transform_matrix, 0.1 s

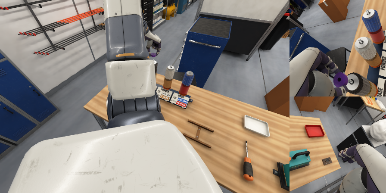R 610 -135 455, 0 0 -100, 100 0 0, 96, tips 15 -12 123, 21 106 124, 4 106 125, -13 107 122, -28 104 102. L 250 722 275, 0 0 -100, -100 -4 0, 14, tips 15 -27 124, 15 -66 125, 7 -45 63, -10 -43 55, -22 -42 50. Base. Head 79 49. Camera 65 75 648, 13 64 -76, 98 -20 0
right matrix: 0.001 1.000 0.001 0.610 1.000 -0.001 0.000 -0.135 0.000 0.001 -1.000 0.455; gripper: 0.096; thumb: 0.015 -0.012 0.123; index: 0.021 0.106 0.124; middle: 0.004 0.106 0.125; ring: -0.013 0.107 0.122; little: -0.028 0.104 0.102
left matrix: 0.043 -0.999 -0.003 0.250 -0.999 -0.043 -0.003 0.722 0.002 0.004 -1.000 0.275; gripper: 0.014; thumb: 0.015 -0.027 0.124; index: 0.015 -0.066 0.125; middle: 0.007 -0.045 0.063; ring: -0.010 -0.043 0.055; little: -0.022 -0.042 0.050
base: 0.000 0.000 0.000
head: 1.374 0.862

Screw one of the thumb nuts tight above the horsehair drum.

right matrix: 0.001 1.000 0.000 0.610 1.000 -0.001 0.000 -0.134 0.000 0.000 -1.000 0.455
left matrix: 0.037 -0.999 -0.003 0.251 -0.999 -0.037 0.000 0.741 0.000 0.003 -1.000 0.274; gripper: 0.000; thumb: 0.017 -0.047 0.118; index: 0.018 -0.045 0.118; middle: 0.007 -0.045 0.062; ring: -0.010 -0.043 0.056
head: 1.371 0.862
